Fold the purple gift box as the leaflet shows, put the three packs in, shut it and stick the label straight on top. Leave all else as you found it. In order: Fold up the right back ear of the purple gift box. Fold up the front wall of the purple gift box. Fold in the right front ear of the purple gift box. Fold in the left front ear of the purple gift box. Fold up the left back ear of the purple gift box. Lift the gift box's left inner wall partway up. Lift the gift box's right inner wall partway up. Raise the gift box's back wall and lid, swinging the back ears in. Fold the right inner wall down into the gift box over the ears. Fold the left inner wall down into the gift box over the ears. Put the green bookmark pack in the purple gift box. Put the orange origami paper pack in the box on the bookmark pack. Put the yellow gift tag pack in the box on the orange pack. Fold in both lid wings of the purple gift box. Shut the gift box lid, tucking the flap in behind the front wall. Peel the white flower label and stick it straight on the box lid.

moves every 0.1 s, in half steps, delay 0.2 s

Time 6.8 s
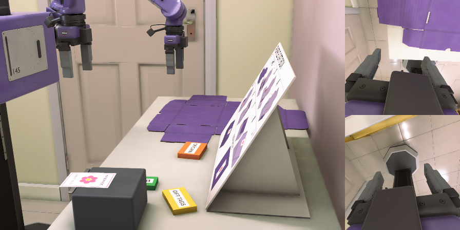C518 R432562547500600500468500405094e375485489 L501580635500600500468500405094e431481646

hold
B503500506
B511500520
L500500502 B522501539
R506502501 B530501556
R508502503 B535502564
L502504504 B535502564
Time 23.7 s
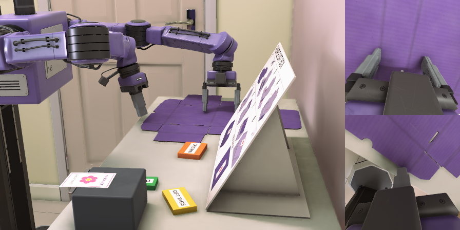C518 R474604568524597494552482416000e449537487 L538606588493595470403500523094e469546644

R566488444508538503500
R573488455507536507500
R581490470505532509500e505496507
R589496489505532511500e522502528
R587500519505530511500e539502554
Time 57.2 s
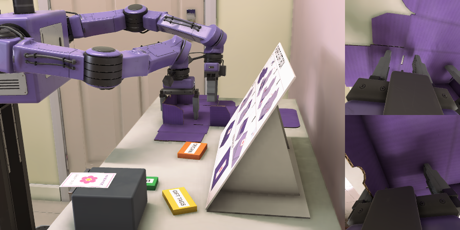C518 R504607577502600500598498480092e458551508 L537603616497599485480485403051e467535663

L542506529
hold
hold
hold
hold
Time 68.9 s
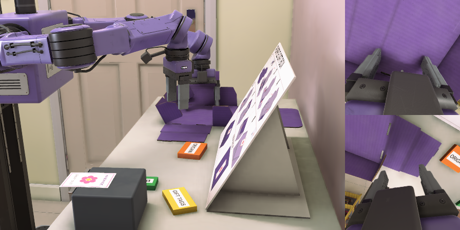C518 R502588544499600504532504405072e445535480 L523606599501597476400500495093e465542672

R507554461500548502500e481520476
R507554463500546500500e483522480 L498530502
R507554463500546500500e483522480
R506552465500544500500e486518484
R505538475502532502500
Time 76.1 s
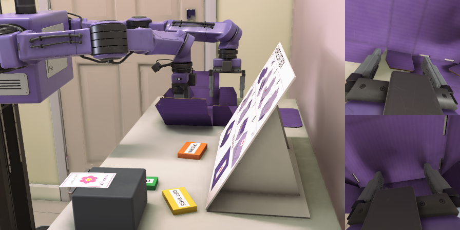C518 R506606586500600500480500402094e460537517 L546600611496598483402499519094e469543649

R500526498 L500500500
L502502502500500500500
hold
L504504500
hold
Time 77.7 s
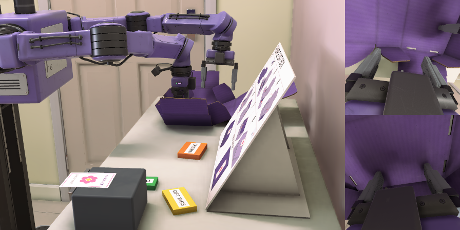C518 R506607586500600500480500402093e460537517 L535590614488598484403492521094e468537662

L439506514501502510500
L441516513501502506500
L453524510499498494500
L468526506498496484500
L484520502496496486500
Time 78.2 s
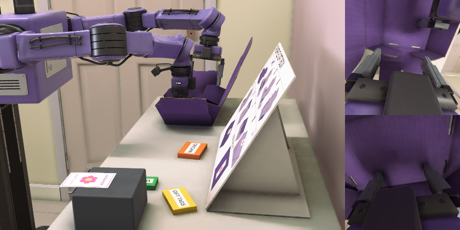C518 R506607586500600500480500402093e460537517 L523589616486598485403489522094e464536675

hold
L498522498500500500500
hold
hold
hold
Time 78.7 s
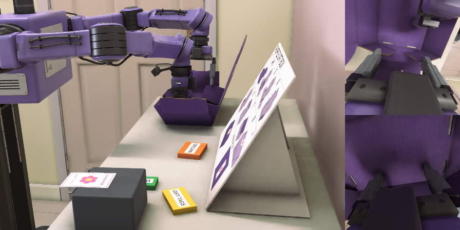C518 R506607586501600500480500402093e460537517 L520589617493598484402496520093e461536681

L504526498500496500500
L503530496500490500485
L505532493500486502500e498514502
L503534494500484502471e500516502
L503534494500486502500e502516500
L503530494500486502485e502514500
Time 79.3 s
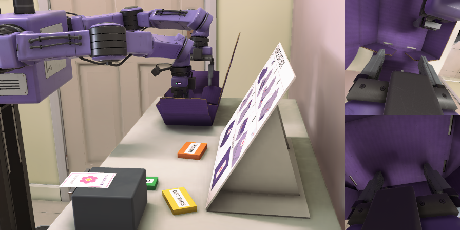C518 R506607586501600500480500402093e460538517 L520590616493598483401496514062e462537680

L503532494500486502500e504512498
R501518496e499508494 L505528493500486502484
R514484482501500496500e498494480 L504528498502488502500
R526442467503502490494e491472459 L506520499502494502500
R538402447506504481500e484450437
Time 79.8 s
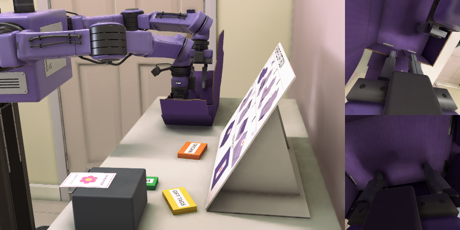C518 R506607586501600500481500402093e460537517 L520592615494598482400495504030e462538680

R537384439507504475489e477442424
R529394426506504471500e467448409
R523406412506504471489e457458398
R514420398506506471500e448472390
R506432388506506471489
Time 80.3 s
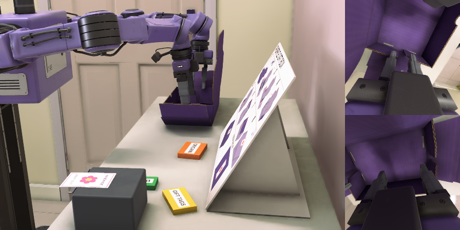C518 R512587574517598504479507403065e454527500 L521592615494598482400495503030e462538680

R500448383506506471500 L504520500
R497460379506504471496e415506384
R495476380506504471500e410524390
R493490382506506471500
R492508390506506471500
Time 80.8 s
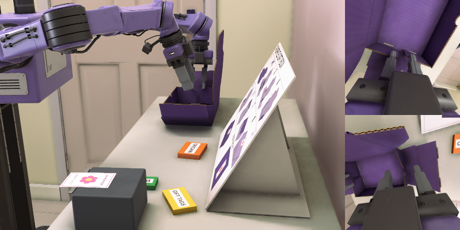C518 R511573549539592508478518404050e438526475 L521592615494598482400495503030e462538680

R494522400506506471500
R498538416506504471500
R502550433506504471500
R509562461506506471500
R514568484506506471500
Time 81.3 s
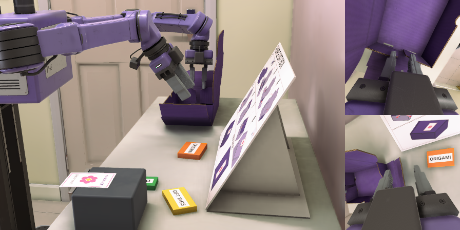C518 R509577526561578511480529406050e418534460 L521592615495598482400495503030e462538680

R514552500505504479500
hold
hold
hold
hold
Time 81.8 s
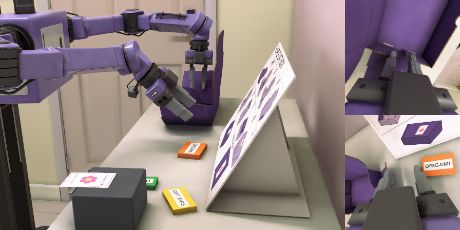C518 R511586524572569512482534408050e414539458 L521592615494598482400495503030e462538680

R505526511
R509546525e527518509
R512548547
R516526563
R518498576496500502500
R518476584490498503500
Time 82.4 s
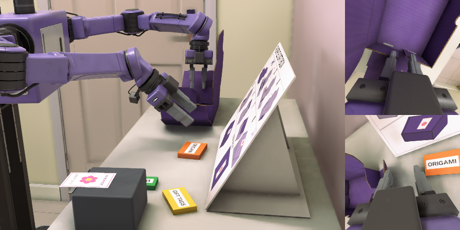C518 R512591530572569511481535408050e420541460 L521592614495598483400495503030e462538680

R521462588480498504500
R521462592472498505500
R522472594467500506500e600468594
R521486590465500506500
R518506576465500506500
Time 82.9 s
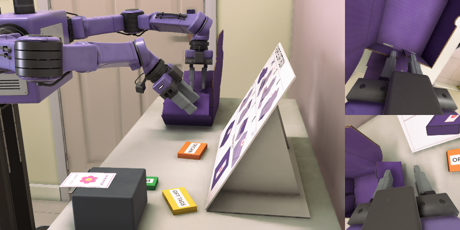C518 R515585546570571504481523405050e439535474 L520592614494598482400495503030e462538680

R516524561467498508500
R512540549
R511552539488500503494
R507560523
R505564509498500502495e510530513
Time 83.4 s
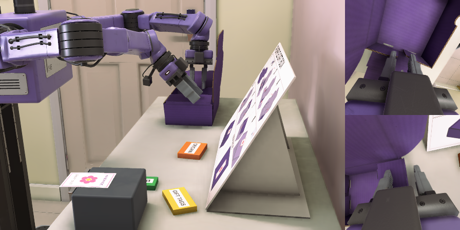C518 R518588562567573487481500402048e452533492 L521592614494598482400495503030e462538680

R503554496490500503500
R502546488483498506500
R502530486476498505500
R502522482476500505491
R500516482484500504493
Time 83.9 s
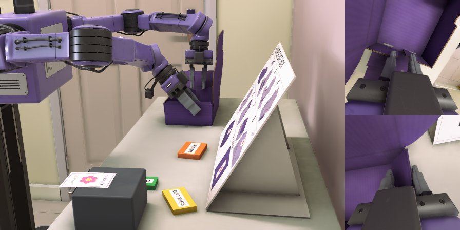C518 R518599562566573481481491402043e454537496 L521592614494598482400495503030e462538680

R500518482490502503490
R500524482496502502491
R500528482496502502491
R502526484
R502520486495502505490
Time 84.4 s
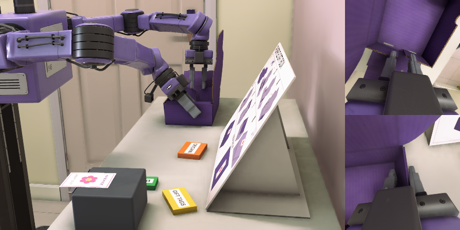C518 R518599560566572478481487403029e455536497 L521592615495598482400495503030e462538680

R502514486
R502510488491504505490
R503510490489504505490e505506511
R503510490488504503490e505506511
R503514492488504503490
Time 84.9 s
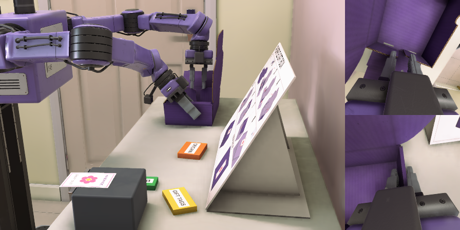C518 R518600560566572480482490402020e454537495 L521592615495598482400495503030e462538680

R503516492
hold
R505516493
R505518491
R505520489488502503510
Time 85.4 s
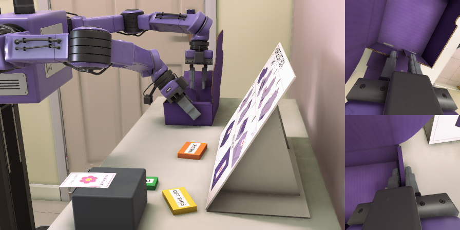C518 R517600559566573480482490402016e454537494 L521592615495598482400495503030e462538680

R505524489488502503506
R505526491
R505530493
R505530493496502499500
R505530493
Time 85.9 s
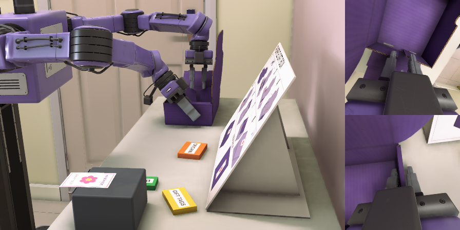C518 R517601559564573477482486403022e454537496 L521592615495598482400495503029e462538680

hold
hold
R507518495498500496493 L504500500
R507514495 L504480501
R507512493 L506466513498494502500
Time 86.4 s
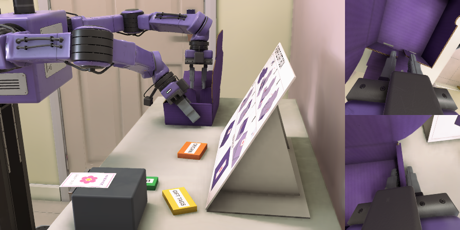C518 R517602558563574476482485403021e454537496 L520592615495598482400495503030e462538680

L505458526494488499500
R507512493495500495496 L506458535488476498500
L509462537484466498504
L513464537482458498500
L513468537481458496504
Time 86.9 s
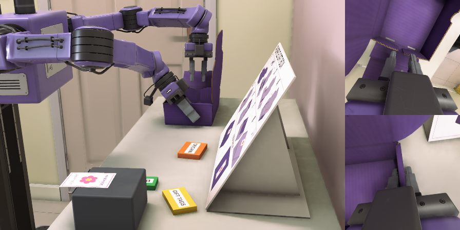C518 R517602559563575478481487403017e454537496 L521584620498597476400496492035e458534686

L513470539481458496500
L515472540479458496504
L517478542479456496500
L518484544479456496503e459512545
L518492546481458496500
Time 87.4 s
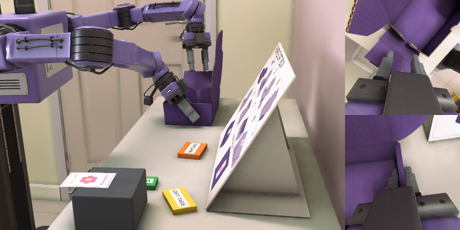C518 R517602559563575478481487403017e454537496 L523577627509593465407495464043e450533697

L520498548479458496504
L522502550479458496500
L524506551479458496500
L526508551481458496500
L526510549481458496500
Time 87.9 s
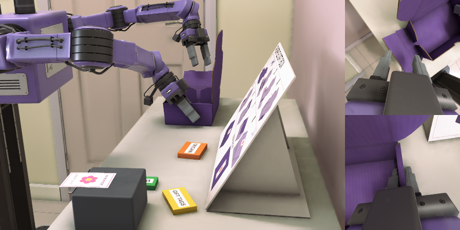C518 R517602559563575478481487403017e454537495 L527575638524586456423490437050e441536705

L526514547481458496500
L525518543479458496500
L523526536479458496500
L522530528479456496500
L520536518481456496500
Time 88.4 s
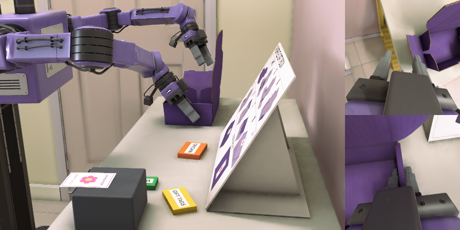C518 R517602559563575478481487403017e454537495 L532578649543578454448480417050e434538711

L519538510481456494500
L518542498481458494500e489516507
L515540492481460496500e493516507
L511528491486472498500
hold
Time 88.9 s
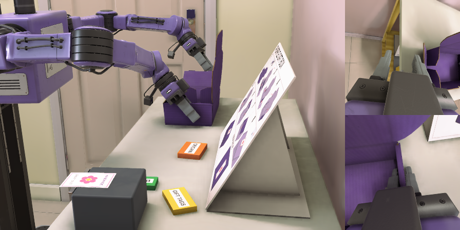C518 R517602559563575478481487403017e454538495 L536585651558571460473470409050e430541713

hold
L502504498
hold
L501504496
L499512478
L495522456
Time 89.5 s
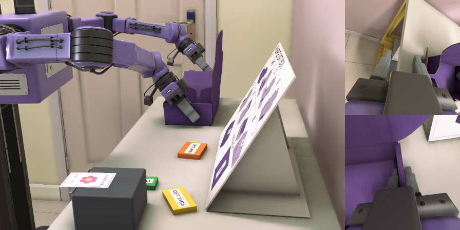C518 R517602559563575478481487403017e454537495 L536588650562568462482465408050e430542713

L490530439502500500500
L490526435
L489504429506500499500
L489478427508500499500
L483472413520500498500e545488470
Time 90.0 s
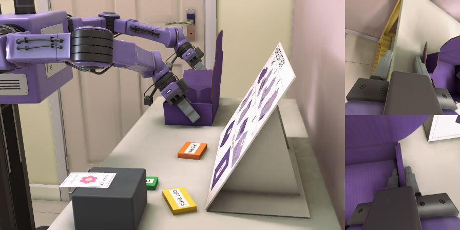C518 R517602559563575478481487403017e454537495 L534591641563568462482466408049e434541710

L487464411528500495500e554484461
L486474407533500494500e566486448
L487488409535500492500e567480441
L490506423535500492500e563484440
L492522434533502492500
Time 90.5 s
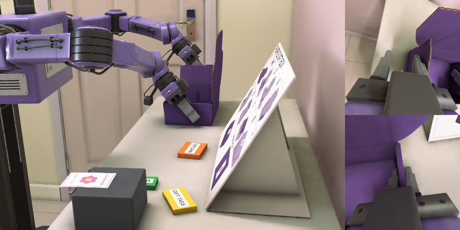C518 R517602559563574478481487403017e454537495 L530585621564573476481484403049e446538702

L491536443522502495500
L494550454512502499495
L497560472
L501564490502500502500
L505556505510500499500
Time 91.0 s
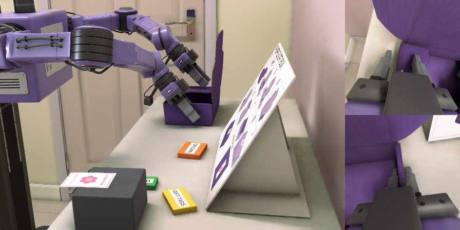C518 R517602558563574478481487403017e454537496 L528591609567573487480500402044e455538691

L506548515518500498500
L508532519524500497500
L506522519524500497492
L506516517518500498500e503504496
L506516517510500499492e500510500
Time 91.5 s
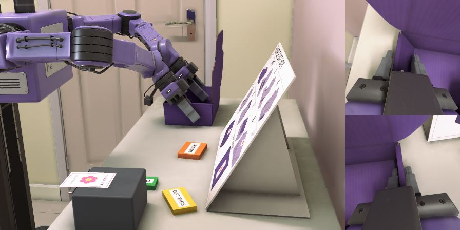C518 R517602558563574478481487403017e454537496 L528599611569572494480510402041e457540688

L506522517
L507528521504498501490
L506526519506496501490
L506522517
L506518515
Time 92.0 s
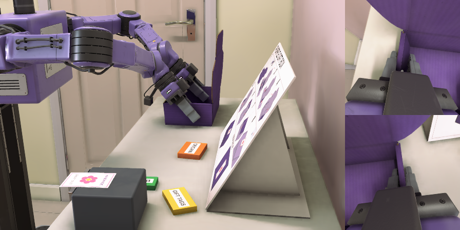C518 R517602558563574478481487403017e454538496 L529599612570571493479512403024e456541690

L506516515510496503490
L506516515510496503490
L505518509512496502491
L505520507
L505522507
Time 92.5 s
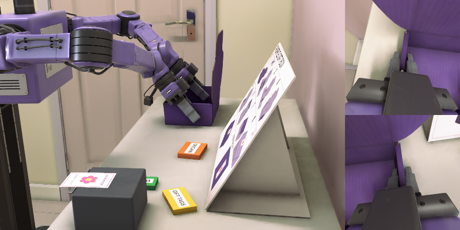C518 R517602558563574478481487403017e454537495 L529600613569572494479512403015e456541690

L505522507510496501500
hold
L505526509
L506528513510496501510
L506532513510496501506
L509528509
L509526507
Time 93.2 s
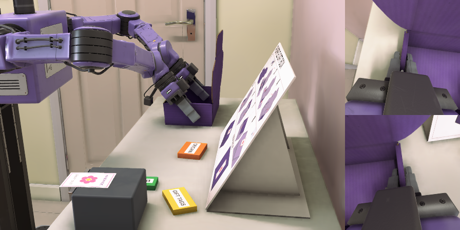C518 R517602558563574478481487403017e454538495 L528601614569573495480513403022e456541690

L509530507
hold
hold
hold
hold
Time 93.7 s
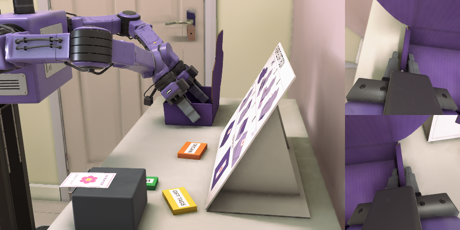C518 R517602558563574478481487403017e454538496 L528602614568573496480514403022e457541689

R509496495496500497523 L513504504500498496518
R511478495499500494500 L516482500494498497500
R514448496509500493500e487482475 L516452498486498498500
R510426501517500492500e482474468 L512426497478498499500
R502406504519500494500e480470468 L499406494478500501500e479476527
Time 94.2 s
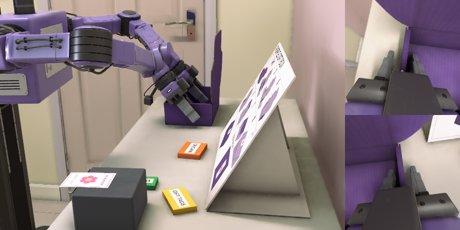C518 R518601558564574478481488403040e453536494 L529601614567574496480513403040e456540690

R494406499516500496500e480466470 L495402495484502502500e481474523
R484440466511500505500e468478452 L494428503497514504500
R469482427506500515500e453492431 L498454512509528509500
R457514396505498522500e435504411 L494474519518538512500
R450520389505498526504e426512410 L492476519520540512500
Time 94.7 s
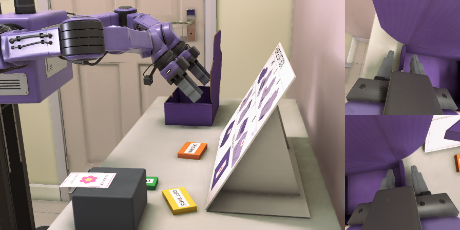C518 R516584553564576487480500402040e447531484 L530583614564575485474503404040e452535695

R448520388503498526500e421514415 L489480522518540514500
R448518388503498526504e416516422 L489480524518542514500
R448518388503498526500e415516432 L491480525518542514500
R448518388503498526505e412516438 L491480523520542512500
R448520388503500526500e411516445 L491480523520540512500
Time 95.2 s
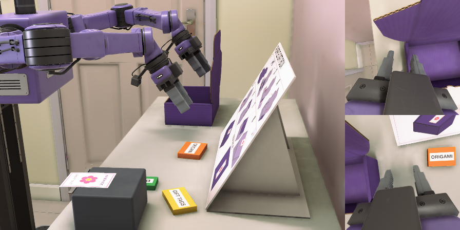C518 R505588530549587491482499402048e430534466 L528578619551583477445511417040e449532698

R448520388503500526504e412518452 L489480524520540514500
R448518388503500526500 L489478524520542514500
R448516388503498526504 L489480526520542514500
R448516386503498526500 L491480525520542512500
R448516386505498526500 L491480525520540512497
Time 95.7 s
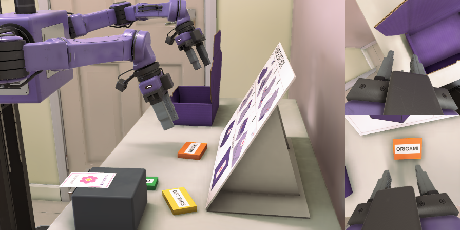C518 R494591506533594494484499401061e411537456 L525573624535591477421516440040e449530698

R446516388503498526500 L489478526520540514500
R448516388503498526500 L489478528520540514500
R448516388503498526500 L489478528520540514500
R448516388503498526500 L491478527520542514500e510492485
R448514388503498526500 L492480529520542514500
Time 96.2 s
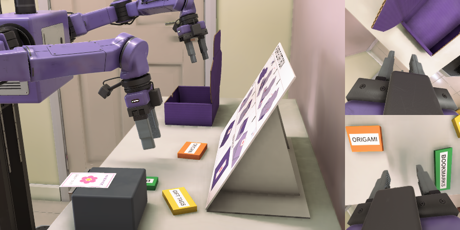C518 R484594484517599497485500401061e396540453 L524569630522596481407514466037e450527695

R451514395503500524500 L492478529520540514500
R465510428502500518500 L490478530520540512500
R481506464 L490478530520540512500
L490478530520542512500
L492480529518538514500
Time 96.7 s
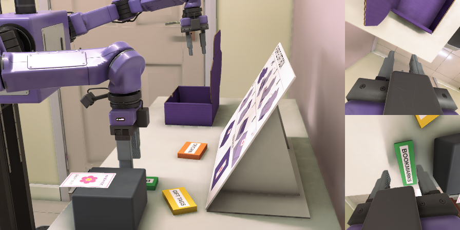C518 R473597462500600501486501401061e390542453 L521564636507599492400507501037e452524692

R500500500 L496484521513526508500
L497492510507514505500
L498498502
hold
hold
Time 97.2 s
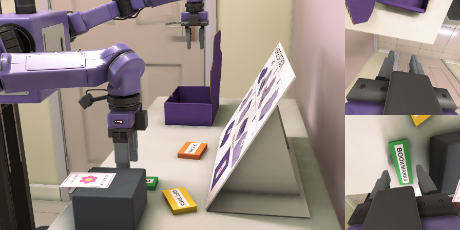C518 R473597462499600500486500401061e390542453 L520561640500600500402500520037e454522689

hold
hold
L498498500
R498498500 L496496499
R496498499 L494494499
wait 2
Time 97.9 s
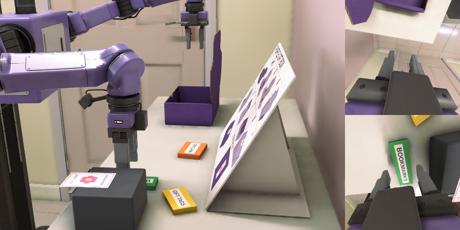C518 R473597462499600500486500401061e390542453 L520561640500600500402500520037e453522689

hold
R500504500
R500528500
R500554500500500500497
R500560500
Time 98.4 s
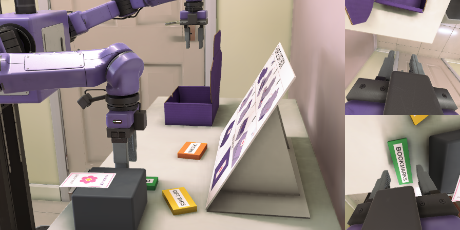C518 R473598462500600500486500401061e390542453 L519560640500600500402500520037e453521689

R502546500500500500497 L500500500
R502524500
R500510502500500498497
hold
R500498500500500498497
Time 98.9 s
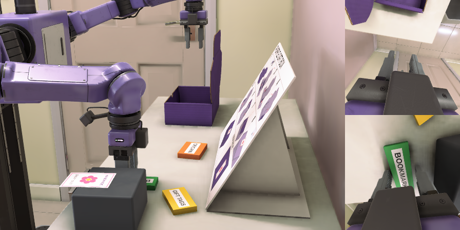C518 R473607462499600500486500401052e391542453 L519560640500600500402500520037e453521689

R500498500500500500500
R500498500500500500497
hold
R500500500500500500497
hold
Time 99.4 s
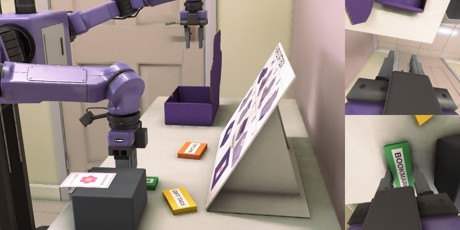C518 R473607462500600500486500401043e390542453 L519560640500600500402500520037e453521689

R500500500500500500497
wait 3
R500480500
R501460508500498500500
R514450545500484500500
R525458588500470500500
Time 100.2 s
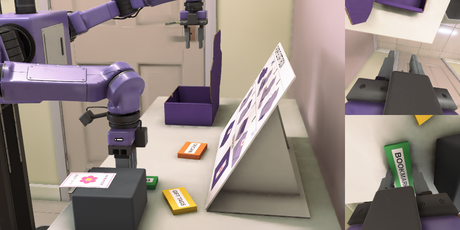C518 R473604462500600500487500401042e390542453 L519560640500600500402500520037e453521689

R537468620500458500500
R540472630500456502500
R540472630500456502500e582484514
R538472630500454500500
R538472630502454500500
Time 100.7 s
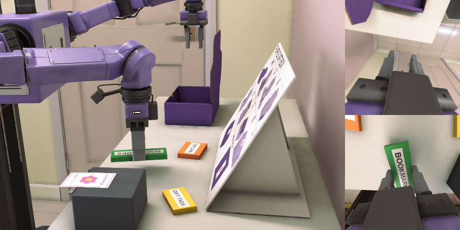C518 R480597485499600499514500401042e403538454 L519560640500600500402500520037e453521689

R539472632502454500500
R539472632502456500500
R538474630500456500500e595480551
R538474628500456500500e594482559
R538476628502454500500e590490563
